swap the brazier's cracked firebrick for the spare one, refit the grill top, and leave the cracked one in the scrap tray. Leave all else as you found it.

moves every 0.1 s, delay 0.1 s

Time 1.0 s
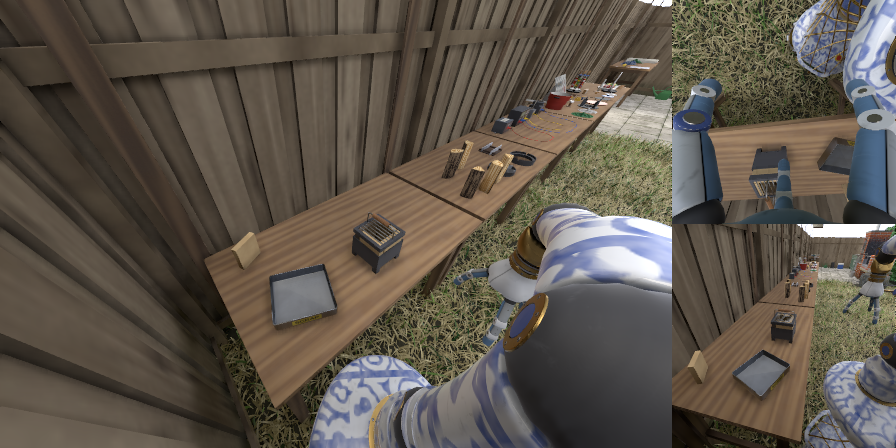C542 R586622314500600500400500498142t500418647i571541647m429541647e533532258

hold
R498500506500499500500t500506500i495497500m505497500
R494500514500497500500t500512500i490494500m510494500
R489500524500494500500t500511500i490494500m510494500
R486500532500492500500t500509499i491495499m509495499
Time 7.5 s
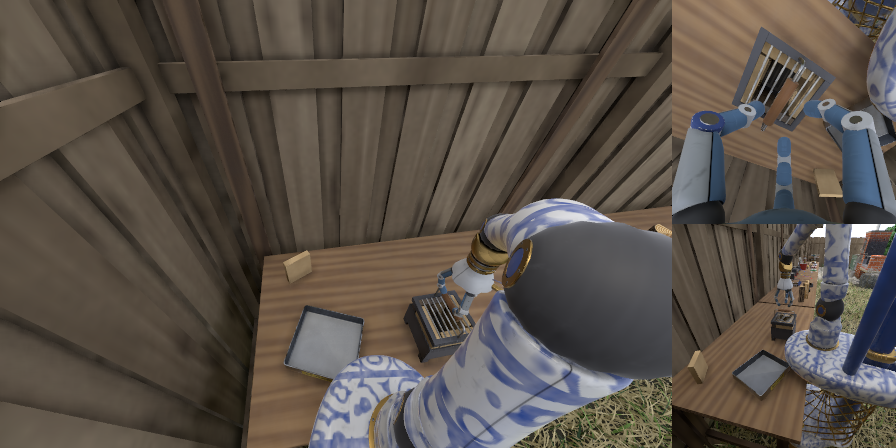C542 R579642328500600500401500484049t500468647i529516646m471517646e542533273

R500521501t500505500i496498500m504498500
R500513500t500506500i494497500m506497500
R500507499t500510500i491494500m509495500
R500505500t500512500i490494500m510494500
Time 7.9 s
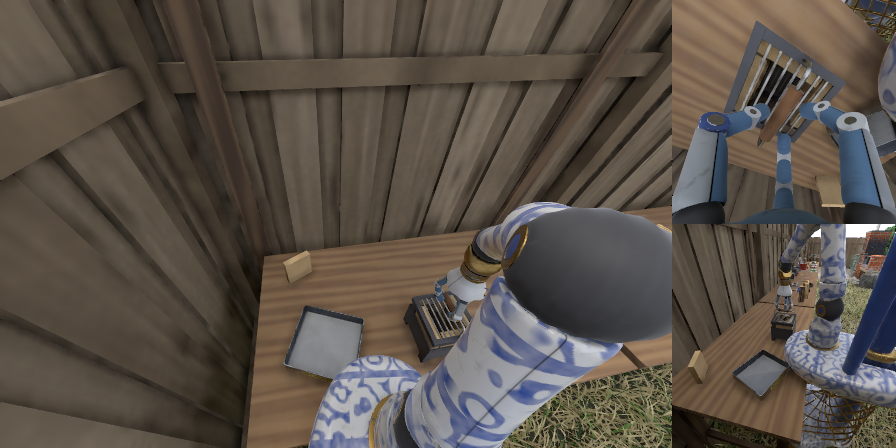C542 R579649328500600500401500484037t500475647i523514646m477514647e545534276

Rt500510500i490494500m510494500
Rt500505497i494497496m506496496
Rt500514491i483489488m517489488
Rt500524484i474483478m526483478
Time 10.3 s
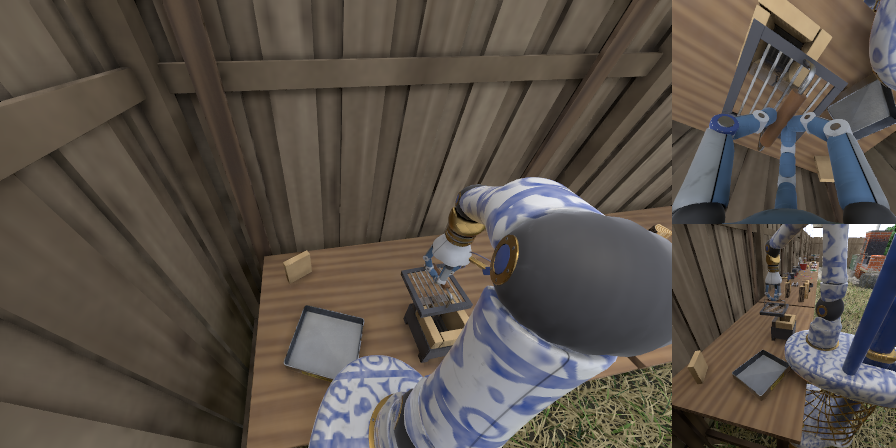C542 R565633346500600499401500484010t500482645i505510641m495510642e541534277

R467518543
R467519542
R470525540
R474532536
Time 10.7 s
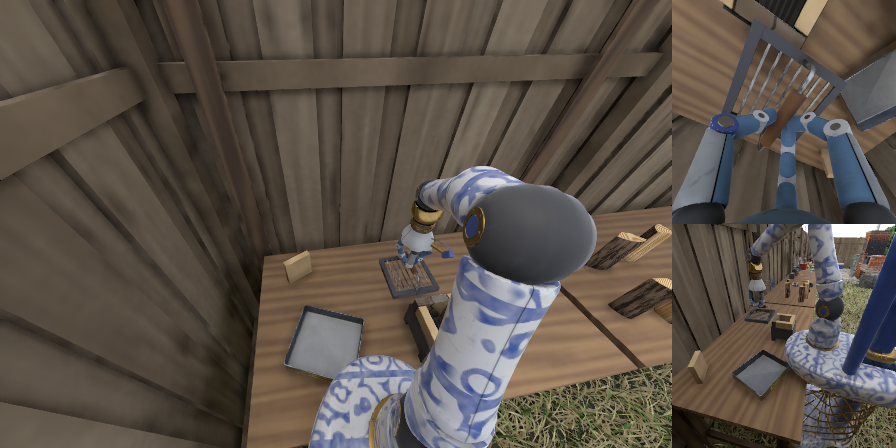C542 R550644365500600499401500484010t500482645i505510642m495510642e543539294

R480542527
R486549519501500499500
R493553510
R498555504
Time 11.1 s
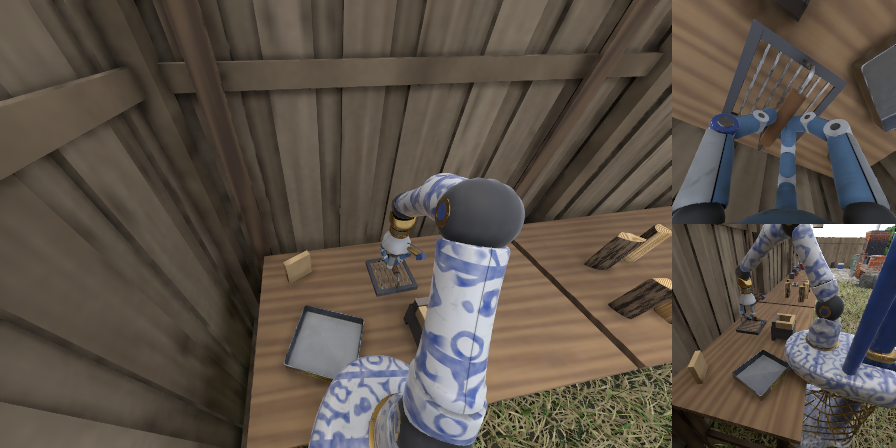C542 R545663372500600499401500484010t500482645i505510642m495510642e544548309

R501551500
R502543499m519482482
R501531499
R501520499
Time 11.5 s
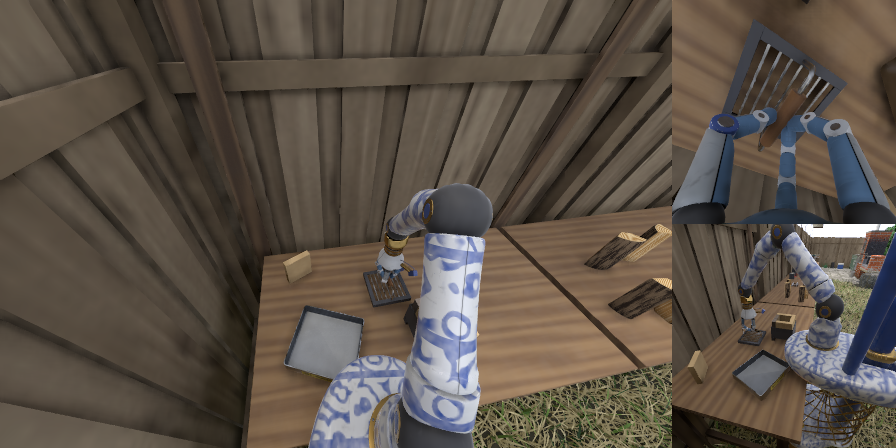C542 R545682373500600500401500484010t500482645i505510642m495510642e545557319

R501508499
R500501499
hold
hold
R500501499t500526485i480485483m520485483
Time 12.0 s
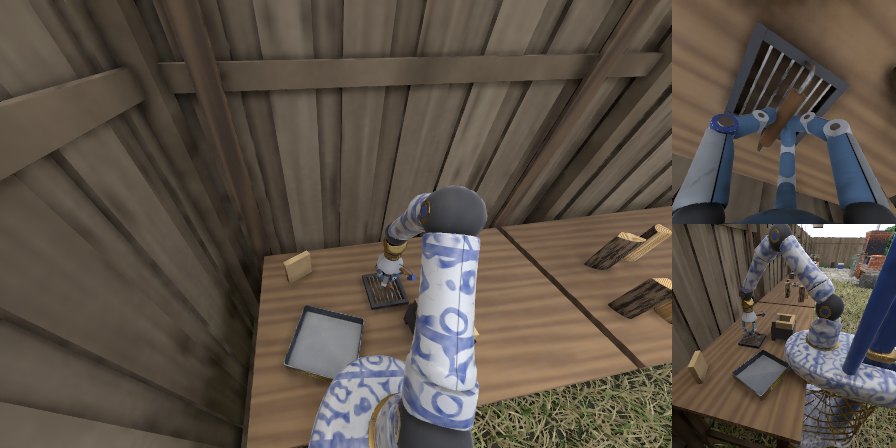C542 R545684373500600500401500484010t500482646i505509641m495509641e545558321

R500502500t500516491i490490491m511490491
Rt500497498i509502501m491502501
Rt500483501i524510505m476510505
Rt500481502i525511506m475511506
Rt500483501i523508504m477508504
Rt500494500i510503501m490503501
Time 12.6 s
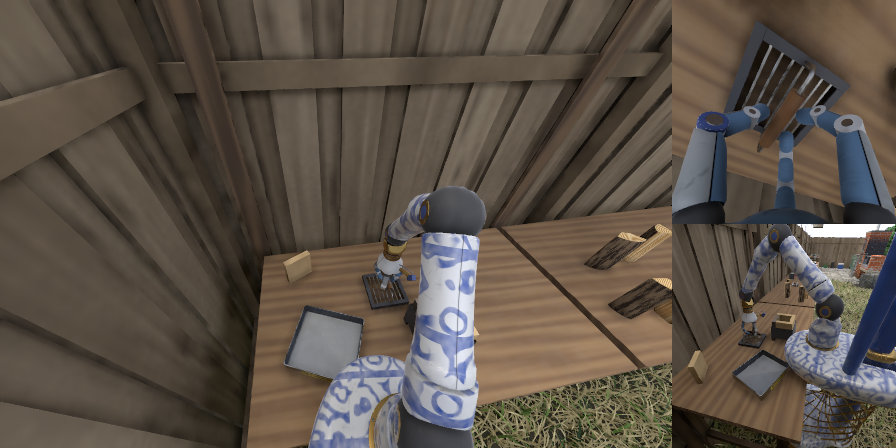C542 R545684373500600500401500484049t500466647i526518646m474518646e545558321

Ri504500500
Ri500499500
Rt500501500m501499500
R500494499
R500483499
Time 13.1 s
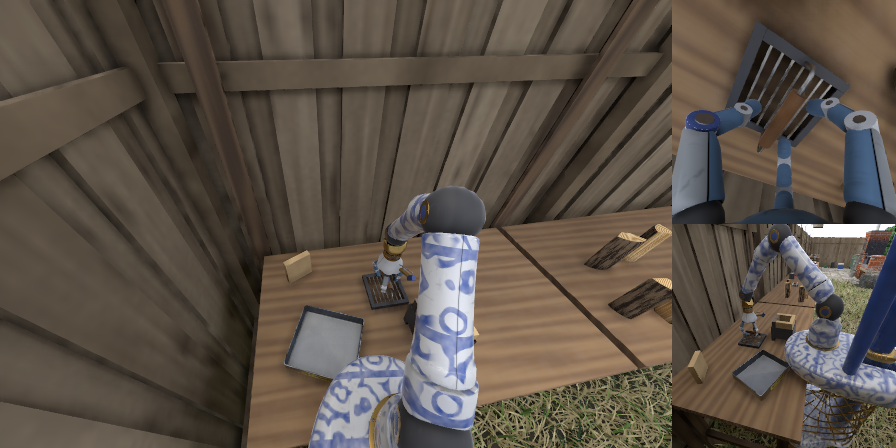C542 R545684373500600500401500484059t500463646i533518646m468519647e545558320

R500475500500504500500
R500473500500511500500
R500474500500516500500
R500474500500518500500
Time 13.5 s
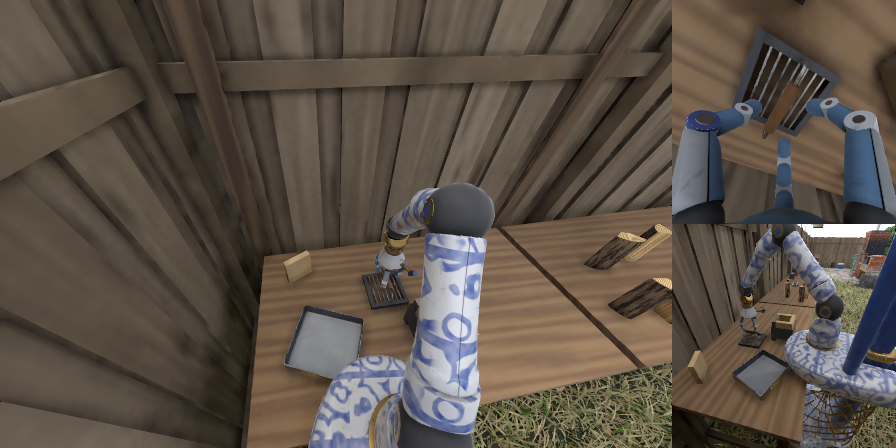C542 R545674372500600500400500494058t500463646i532518646m468518647e543552315

R500475499500518501500
R501477498500518501500
R504480496500519500500
R506483494500519500500
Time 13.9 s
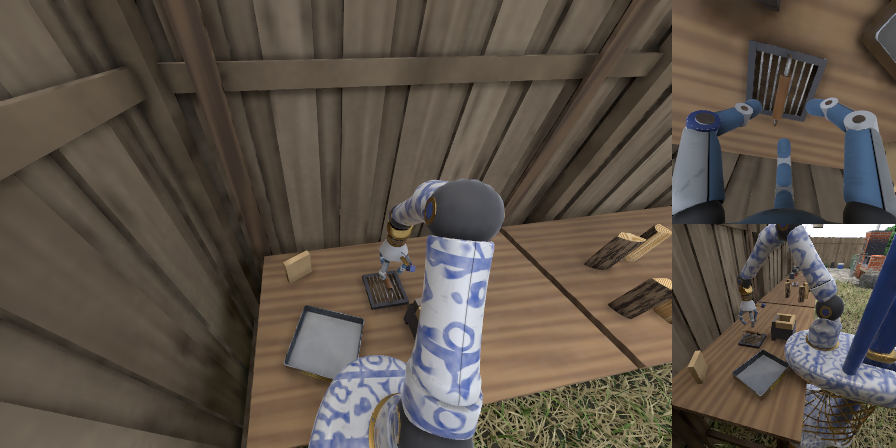C542 R546663372500600500403500525058t500463646i532518646m468518647e541548309

R509487491500519500500
R512489489500519500500
R514492486500518500500
R516495484500518500500
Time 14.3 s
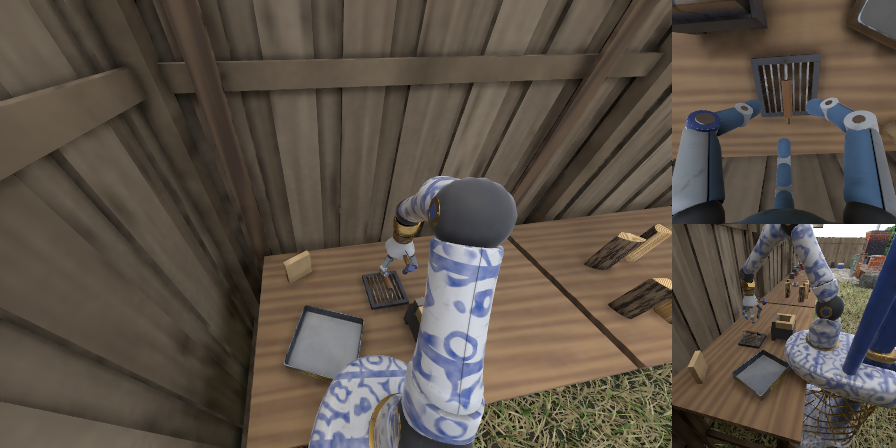C542 R550659368500600501412500548058t500463646i532518646m468518647e541544304

R518496483500519500500
R518496483499519500500
R518496483499519500500
R517497483500518500500
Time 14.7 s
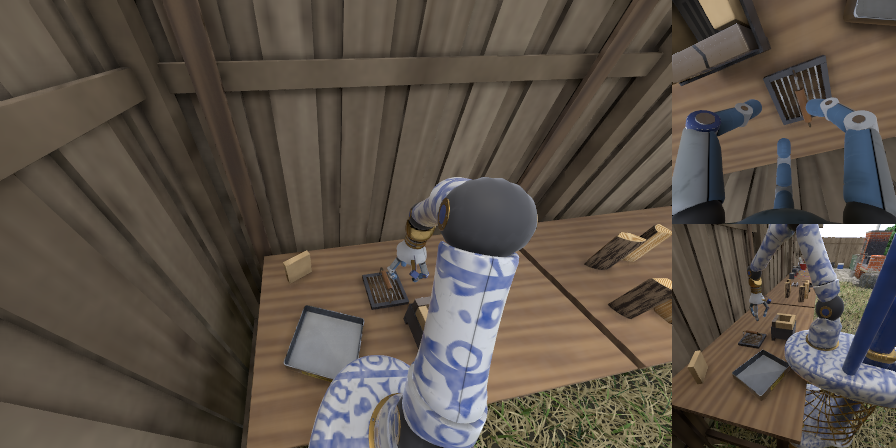C542 R557657361500600500429500570058t500463646i532518646m468518647e542542299

R517497483500518500500
R518497482500519500500
R518496483500519500500
R518497483500518500500
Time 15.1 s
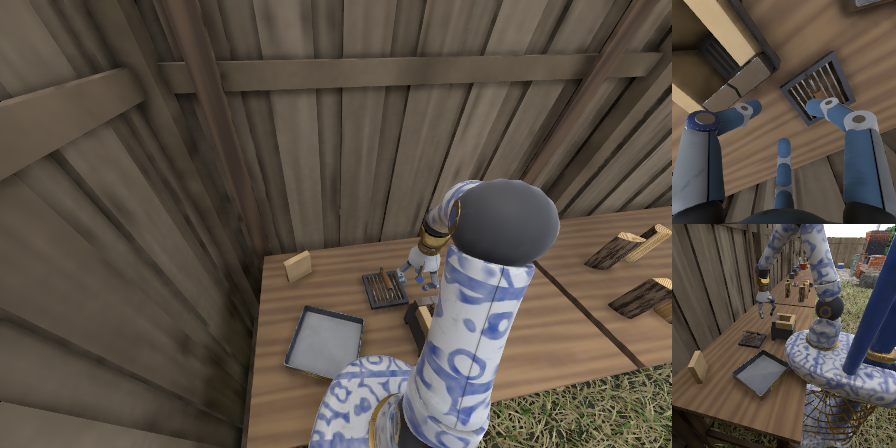C542 R566656352500600501454500589058t500463646i532518646m468518647e542540294

R517497483500518500500
R517497483499518500500
R515497486499515500500
R510498490500511500500
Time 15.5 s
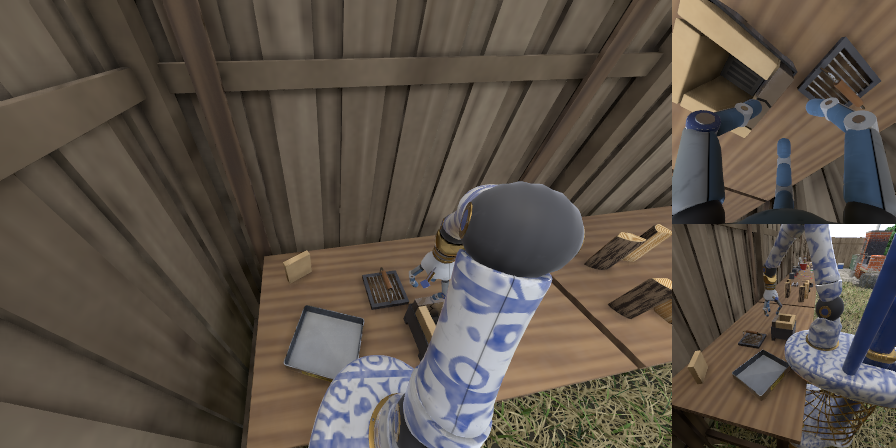C542 R573654346500600500478500598058t500463646i532518646m468518647e543538291

R506499494500506500500
R503499497500503500500
hold
hold
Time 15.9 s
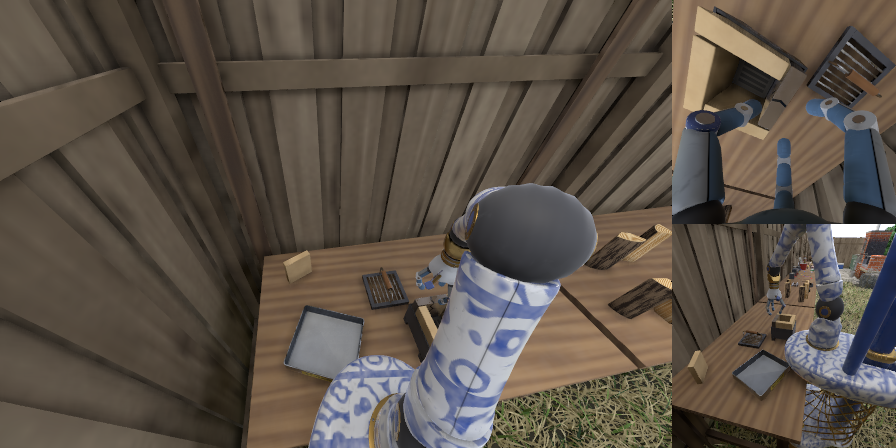C542 R574654344500600500484500599058t500463646i532518646m468518647e544538290

hold
hold
hold
R500501500
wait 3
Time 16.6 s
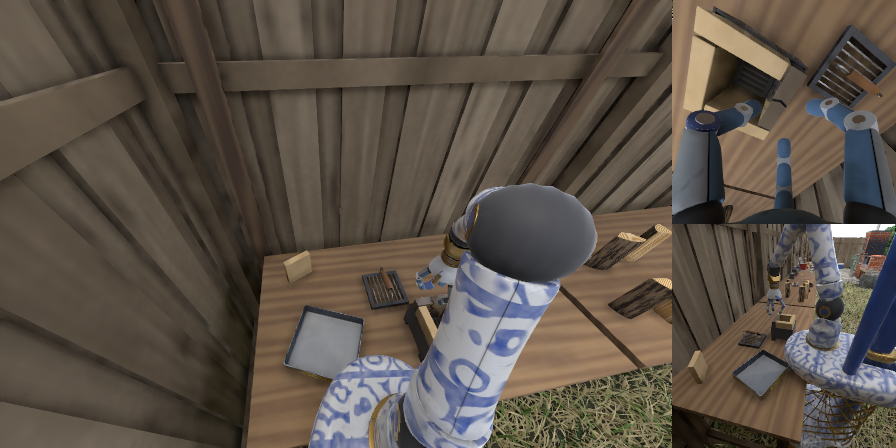C542 R574654344500600500484500599058t500463646i532518646m468518647e544538290

R500509500t500501500i498499500m502499500
R500519500t500506499i491495498m509495498
R500527501t500503500i497499500m502499500
R500530500500499500500t500508498i491495497m509495497
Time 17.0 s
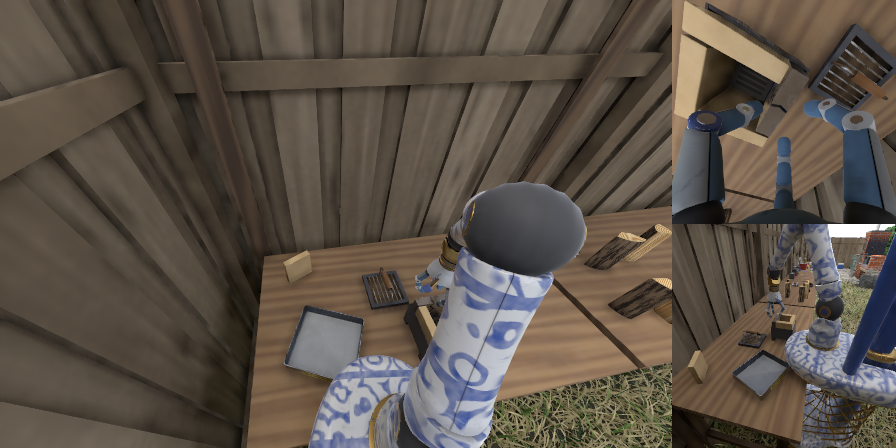C542 R574661344500600500484500599048t500467646i527515646m473516646e545540295

R500525500t500500501i500500501m500500501
R500517500500500500500t500505501i497498501m503498501
R500510500t500508502i495497502m505497502
R500506500t500511500i491495500m509495500
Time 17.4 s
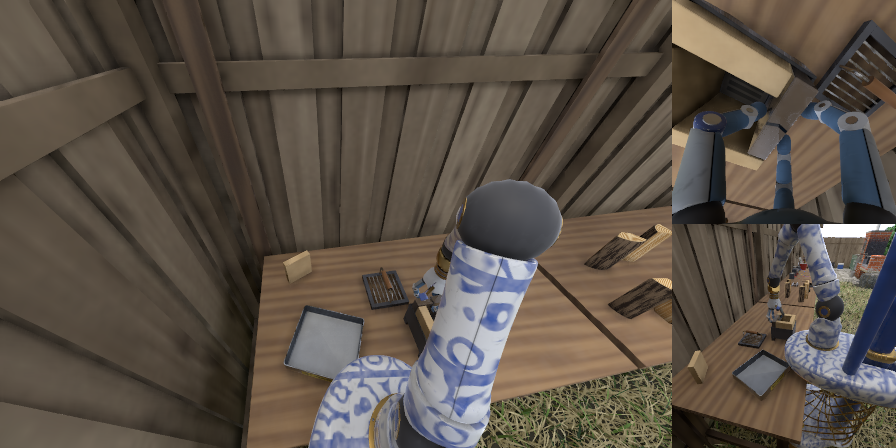C542 R574670344500600500484500599039t500472647i524514647m476514647e547543300

Rt500508499i493496499m506496499
Rt500509495i490493494m510494494
Rt500519490i479486486m521486486
Rt500527484i472481478m529481478
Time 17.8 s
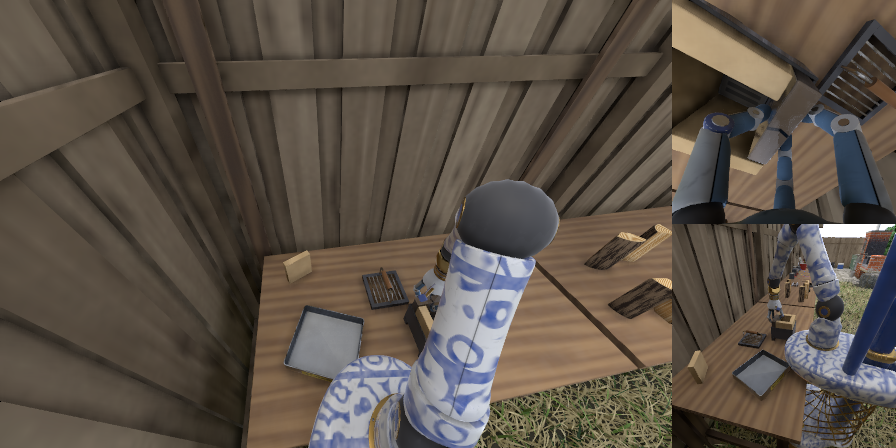C542 R574670344500600500484500599025t500475646i514511644m486511644e547543301

Rt500528484i478483483m521483483
Rt500531482i486482488m514482488
Rt500530484i489481490m511481490
Rt500529484i490480490m510480490
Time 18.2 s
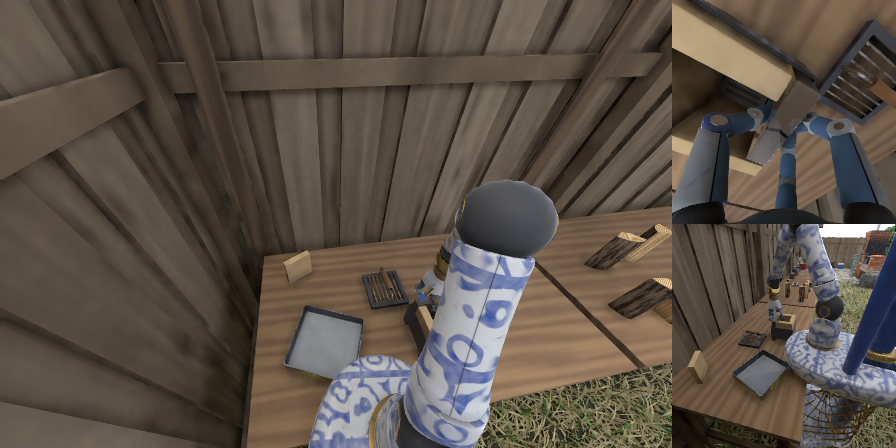C542 R574670344500600500484500599016t500476646i506510641m494510641e547544301

hold
Rt500530484i491479489m509479489
hold
R501499499t500530483i492479490m508479490
hold
Rt500531482i494478490m506478490
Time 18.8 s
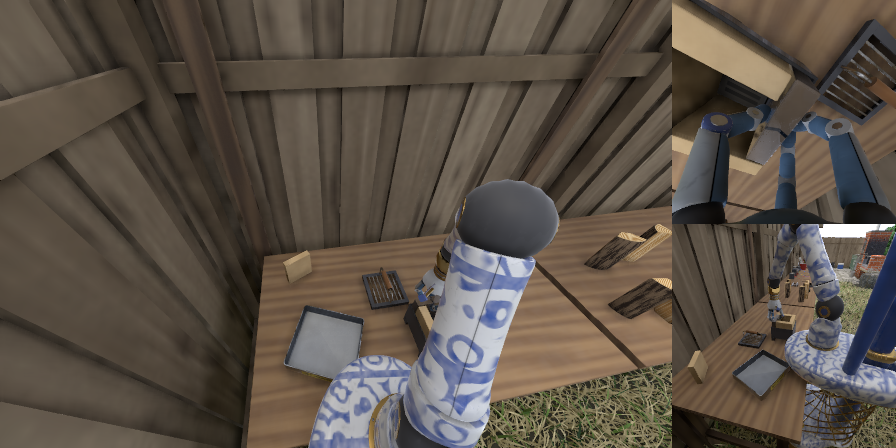C542 R574670344500600500484500599016t500475646i507510641m494510641e548543301

hold
Ri495478491m505478491
R500493500t500532482i496478491m504478491
R500482499
R500470499i497478491m503477491
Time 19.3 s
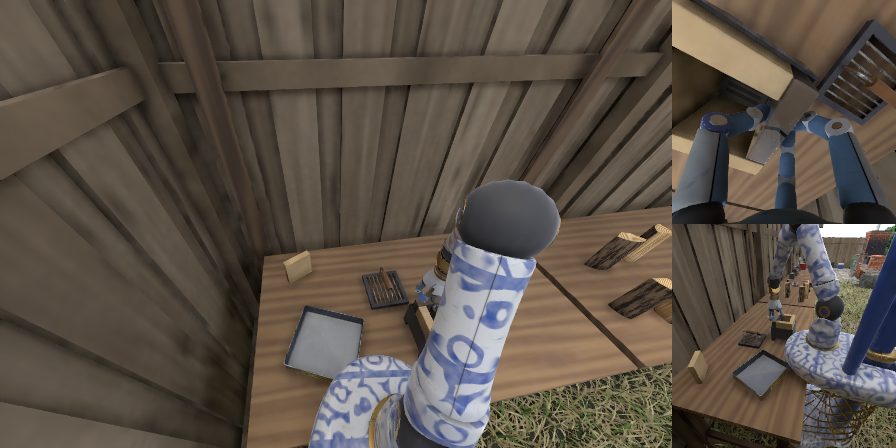C542 R574669343500600500484500599016t500474646i507509641m494509641e547542298

R499460499t500533481i498477492m502477492
R499457500
R500457500
R500457500
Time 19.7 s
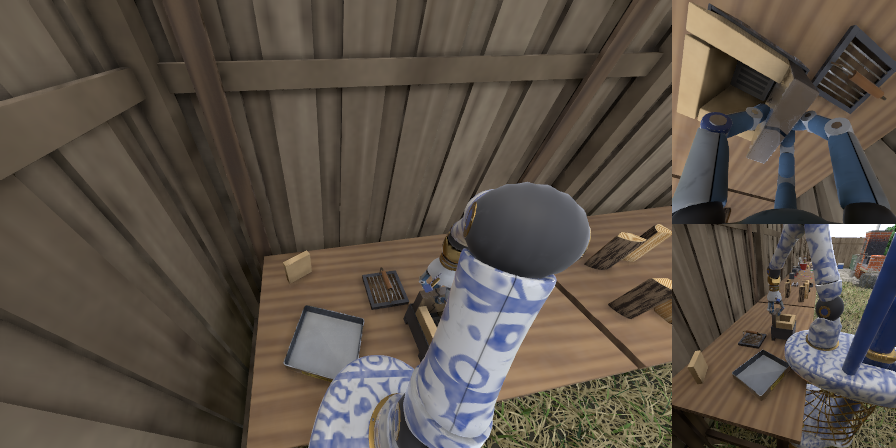C542 R574653343500600500483500599016t500474647i507509642m493509642e543537287

R500457500
R496457499
R489457497500502500500
R475467493500504500500t500534480i498478492m501477492
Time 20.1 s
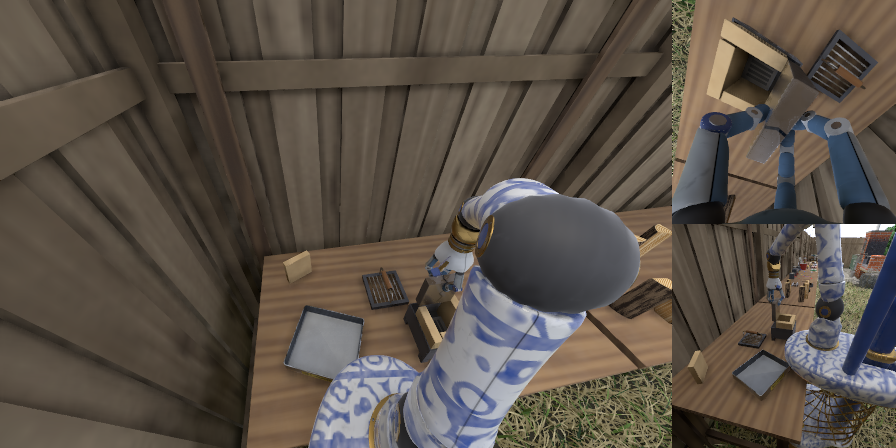C542 R573635343500600500484500599016t500474647i507508642m493508642e540534277

R460487490499506500500
R450503488499507501500
R447508488500507501500
R447508487500507501500
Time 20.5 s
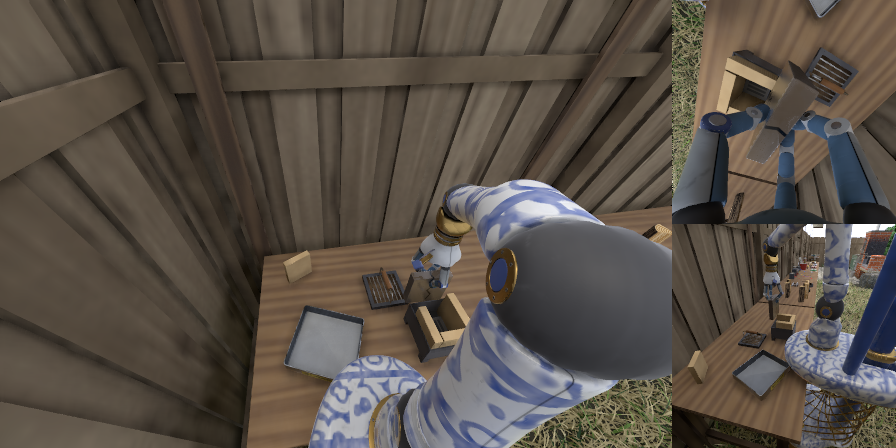C542 R556631339500600500493500600016t500474647i507508642m493508642e536533267

R447508487499507501500
R447507487499507501500
R446507487500508501500
R446507487500508501500
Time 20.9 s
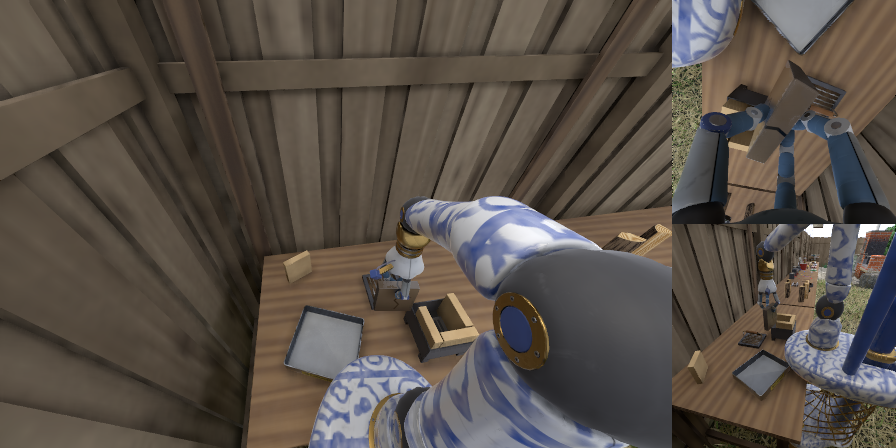C542 R531636333501600500505500600016t500474647i507508642m493508642e534532262

R446507487500507501500
R447508487500507501500
R447509487500508501500
R449514488499507501500
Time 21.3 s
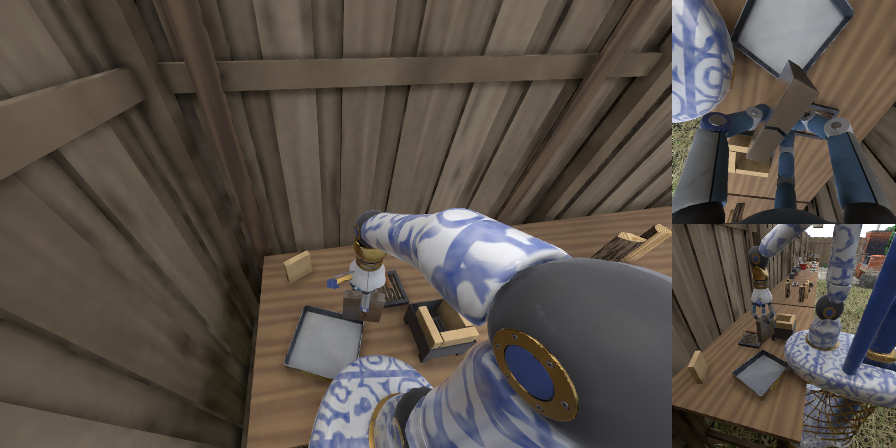C542 R508640327501600501516499599016t500474647i507508642m493508642e532532263

R453522490499506501500
R462532492500506501500t500534479i499478492m500478492
R473541494500504501500
R484539496500502501500
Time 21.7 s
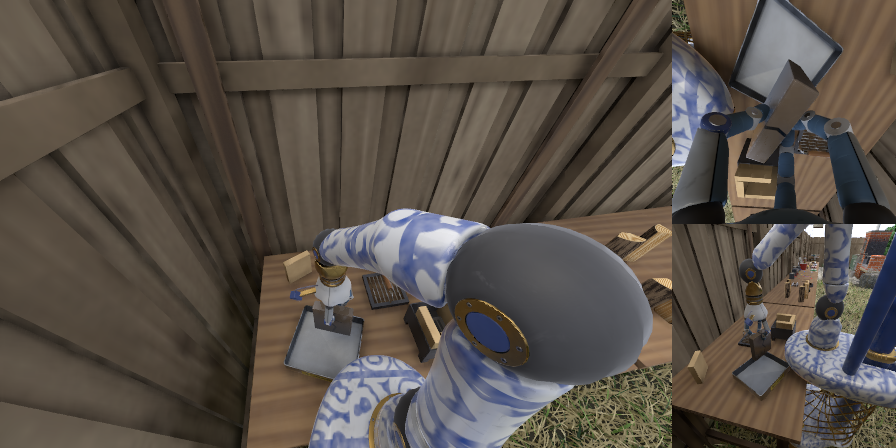C542 R493651324501600500523499597016t500474646i507508642m493508642e527534276

R493529499
R498517500
R500508500
hold
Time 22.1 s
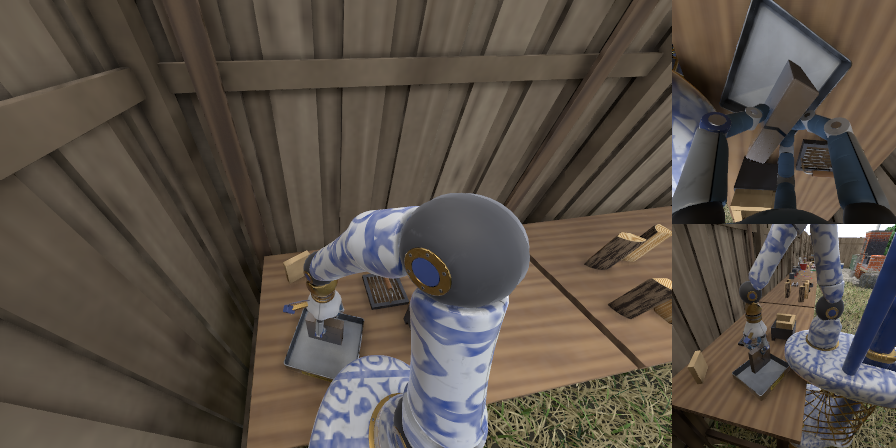C542 R490662323500600500524500597016t500474646i507508642m493508642e524536284

R501499500
hold
hold
hold
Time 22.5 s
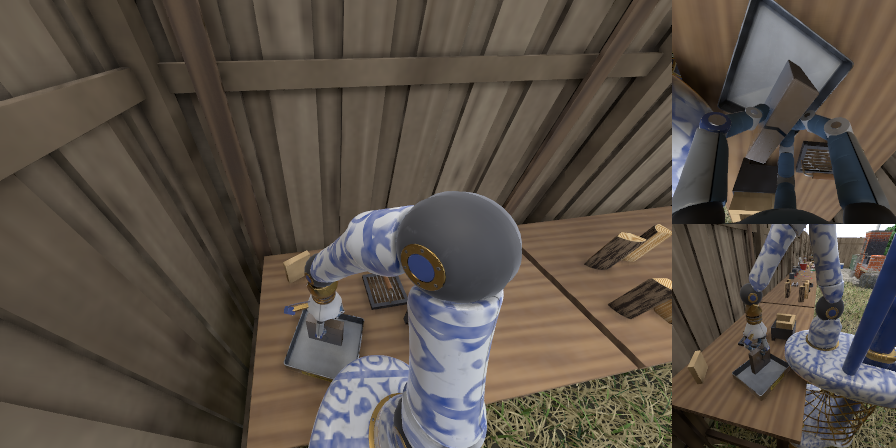C542 R490663323500600500524500597016t500474646i507508642m493508642e524536284

R500506499
R500515500
R500521500
R500523500t500531484i481485483m519485483
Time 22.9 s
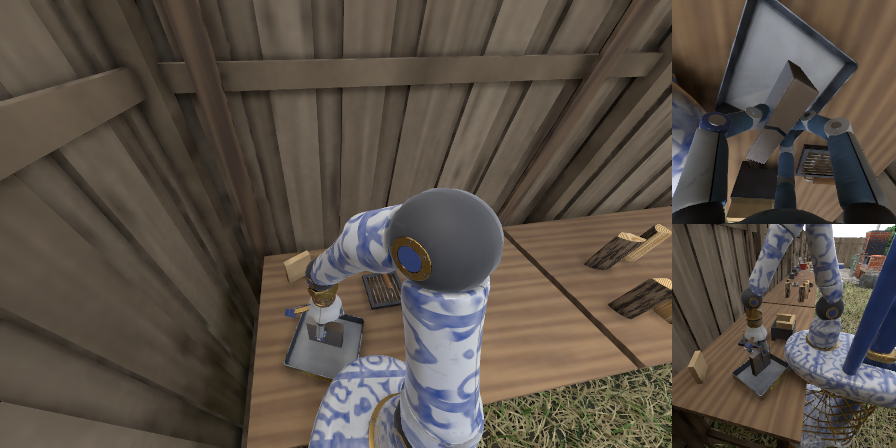C542 R490670323500600500524500597016t500474646i507508642m493508642e521538289

R501519500
R501513500
R500508499
R500506500
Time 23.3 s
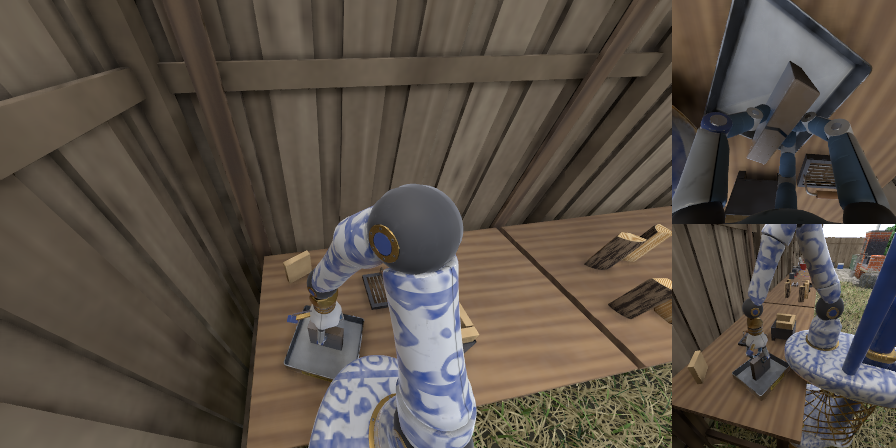C542 R490676323500600500524500597016t500475646i506510641m495510641e518541295

Ri483483484m517482484
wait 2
R500502499t500516494i491491493m509491493
R500503500t500501500i499500500m501500500
Rt500499500i501500500m499500500
